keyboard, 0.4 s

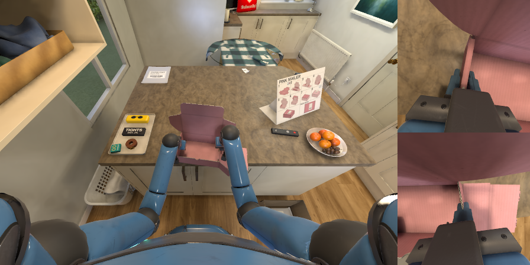R 133 695 439, 0 96 28, 100 0 1, 2. L -111 725 468, 6 89 45, 99 0 -13, 21. Base. Head 0 52. Camera 1662, 0 78 62, 100 0 0

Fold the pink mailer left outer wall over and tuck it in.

R> x2 L> w1 x21
